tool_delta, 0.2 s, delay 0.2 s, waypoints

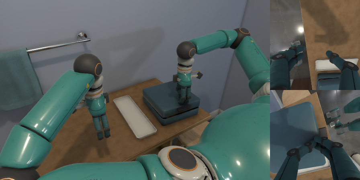R 190 481 654, 1 100 -3, 20 -3 -98, 0, tips 0 -4 144, 12 6 146, -12 4 146. L -141 423 438, -3 100 8, -39 -9 92, 60, tips 0 39 146, 12 -37 147, -12 -38 147. Camera 593, -3 54 84, 100 5 0

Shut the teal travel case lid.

R500500504500500501500t500501499i500500500m500499499 L500500500500500500501t500500500i500499500m500500500
